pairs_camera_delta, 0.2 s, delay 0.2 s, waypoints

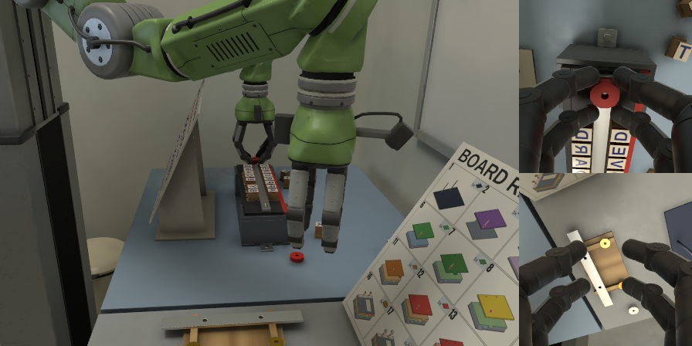R 66 67 509, -2 94 35, -24 34 -91, 28, tips 18 -22 147, 18 21 147, -18 22 147, -18 -22 147. L -12 -39 1057, -1 93 36, 99 -4 15, 10, tips 19 13 146, 18 -13 146, -18 -13 146, -18 13 146. Base. Camera 434, 2 -93 -36

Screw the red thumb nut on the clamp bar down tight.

R: position x=+0 y=+1 z=+0 rotation rx=+0.3 ry=+0.4 rz=+0.2 grip=-1 thumb thumb_x=+0 thumb_y=+1 thumb_z=+0 index index_x=+0 index_y=+0 index_z=+0 middle middle_x=+0 middle_y=+0 middle_z=+0 ring ring_x=+0 ring_y=+0 ring_z=+0 | L: position x=+0 y=+0 z=+0 rotation rx=+1.1 ry=-49.9 rz=-18.9 grip=+2 thumb thumb_x=+0 thumb_y=+1 thumb_z=+0 index index_x=+0 index_y=-1 index_z=+0 middle middle_x=+0 middle_y=-1 middle_z=+0 ring ring_x=+0 ring_y=+1 ring_z=+0 | base forward=+1 left=+0 turn_left=+0.0
